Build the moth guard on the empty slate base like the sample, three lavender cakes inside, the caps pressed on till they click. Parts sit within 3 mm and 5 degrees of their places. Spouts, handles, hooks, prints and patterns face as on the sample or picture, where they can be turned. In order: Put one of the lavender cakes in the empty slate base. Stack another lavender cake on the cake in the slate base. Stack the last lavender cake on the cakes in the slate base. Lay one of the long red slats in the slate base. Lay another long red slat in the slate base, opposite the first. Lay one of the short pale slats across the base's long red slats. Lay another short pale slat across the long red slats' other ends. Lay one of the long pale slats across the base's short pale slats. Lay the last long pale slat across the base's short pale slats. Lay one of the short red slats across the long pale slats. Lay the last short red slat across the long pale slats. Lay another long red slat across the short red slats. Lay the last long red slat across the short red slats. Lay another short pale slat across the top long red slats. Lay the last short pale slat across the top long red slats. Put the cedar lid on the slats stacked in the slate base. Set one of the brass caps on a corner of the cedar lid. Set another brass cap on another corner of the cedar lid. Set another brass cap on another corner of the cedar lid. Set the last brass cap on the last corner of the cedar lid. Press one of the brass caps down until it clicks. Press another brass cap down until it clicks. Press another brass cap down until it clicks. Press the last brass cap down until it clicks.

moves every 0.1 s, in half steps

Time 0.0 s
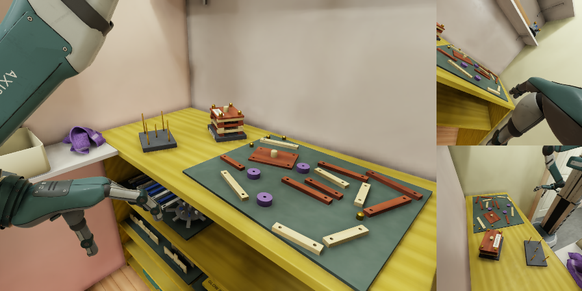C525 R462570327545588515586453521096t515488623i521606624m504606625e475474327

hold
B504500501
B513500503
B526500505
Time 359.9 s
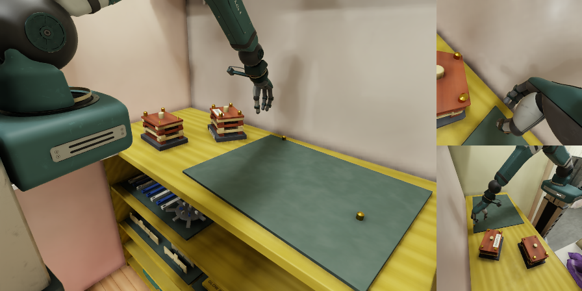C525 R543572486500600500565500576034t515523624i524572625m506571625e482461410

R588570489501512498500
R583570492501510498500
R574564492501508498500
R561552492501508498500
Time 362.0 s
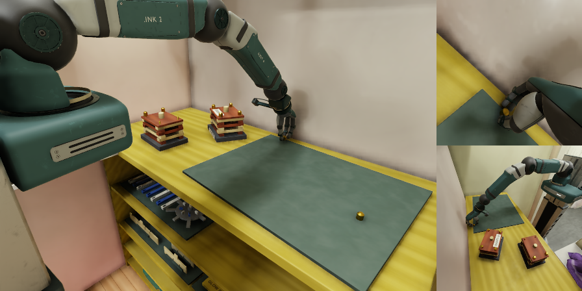C525 R564598485500600500571500570019t515529624i524562626m506563625e494495412

Rt500504500i500494500m500496500
Ri500494500m500496500
Rt500504500i500494500m500495500
Rt500504500i499494500m500495500
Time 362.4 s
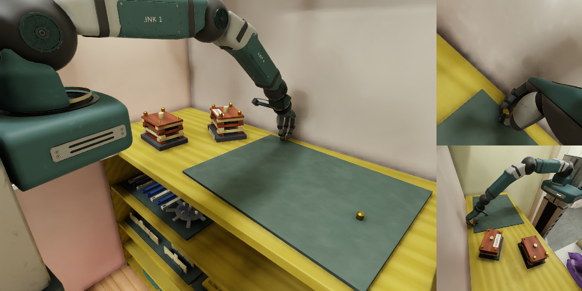C525 R564598485500600500571500570010t515532624i525556626m506558625e494495412

Rt500499500i499499499m500495500
Rt500502500i499497499m500500499
Rt501509497i499495498m500498498
Rt501515496i499493498m500497498
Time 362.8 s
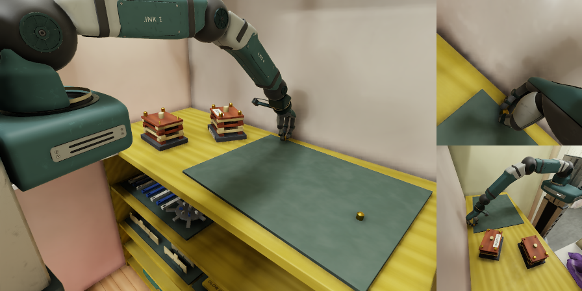C525 R564598485500600500571500570008t515533624i524554626m506557625e494495412

Rm500495498
Ri498493497
Rt502512496m500494497
R500488500i498493497
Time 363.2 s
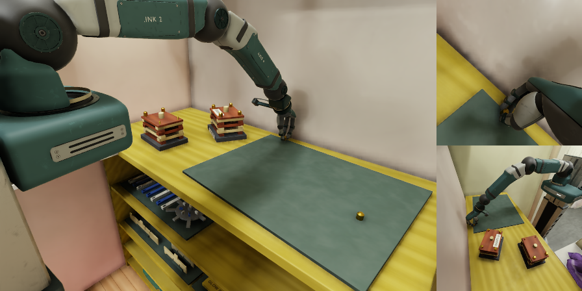C525 R564598485500600500571500570007t514534624i524554625m506557625e494495412

R500472500
R500452500
R500440500
R501450498
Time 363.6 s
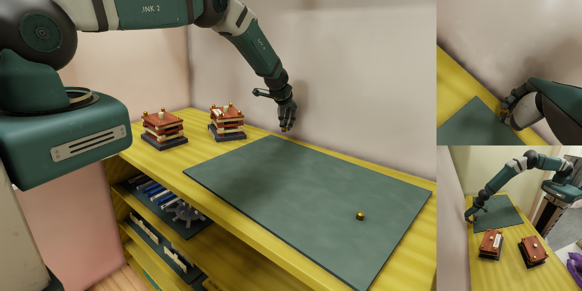C525 R565589485501600500571500570007t514534624i524554625m507557625e494487411

R501466498
R500484500
hold
hold
hold
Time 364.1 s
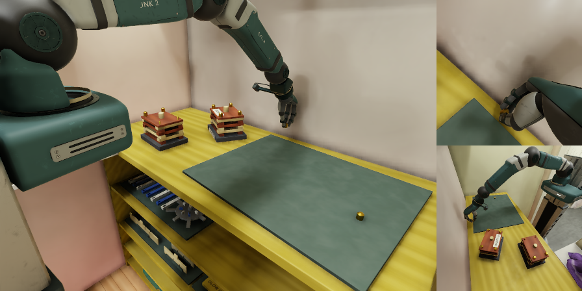C525 R564585485500600500571500570007t514534624i524554625m507557625e493484411

R489492500
R474482501500498500500
R452466503500496500500t503513497i498493498
R431454501500492500500
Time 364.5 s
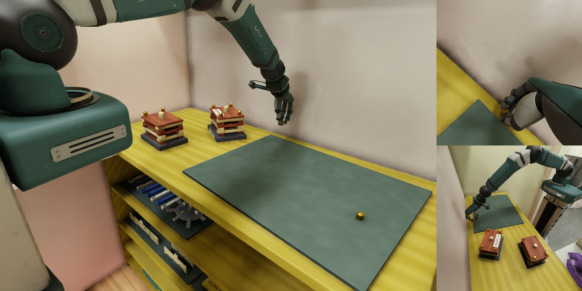C525 R559581485500600500570500571007t515534624i524554626m507557625e491477411

R418442502500490500500t503513496m499493498
R409438503499490502500t503514495i498492497m499493497
R404442503499488502500
R400448504499486502500
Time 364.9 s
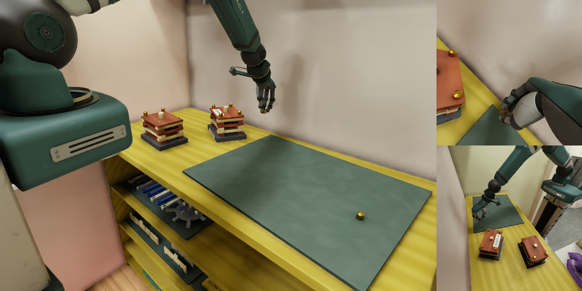C525 R541569485500600500565499576006t516534624i525554626m506557625e481459409

R395458504499486502500
R391472505499486502500
R388488506499484502500
R386500505500482500500
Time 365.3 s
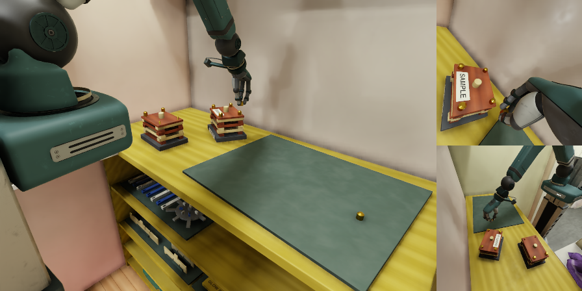C525 R521562485500600501557499582006t516534624i525554626m506557625e470447407

R386506505500482500500
R386506505499482502500
R386504505497480501500
R385504504497480501500
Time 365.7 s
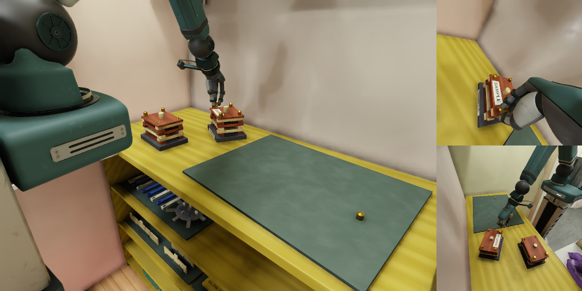C525 R497563485500600500546500589006t516534624i525554626m506556625e461442408

R384504506499480502500
R386504505500480500500t501513496
R393506505500480500500
R403508505499482502500
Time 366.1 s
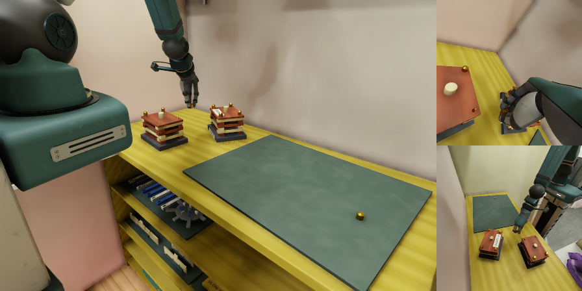C525 R471564485501600500530500596006t516534624i525554626m506557625e451439409

R430522503499488502500
R458534503500492500500
R480532501
R493522502
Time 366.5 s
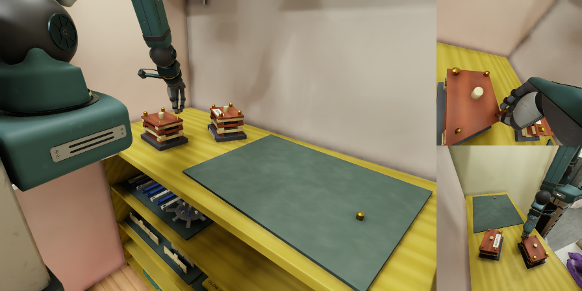C525 R461570485500600500523500597006t516534624i525554626m506557625e448441413

R497512501
hold
hold
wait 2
R497502501500500500500
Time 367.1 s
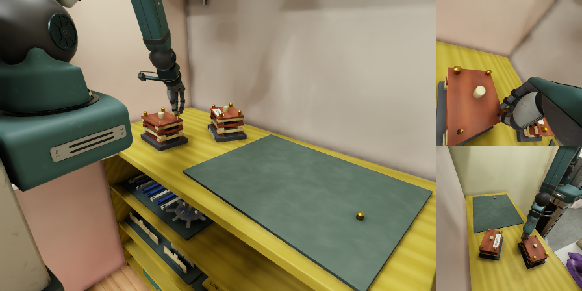C525 R461572485500600500523500597006t516534624i525554626m506557625e448443414

R497506503
R499510502
R500510500
R500510500
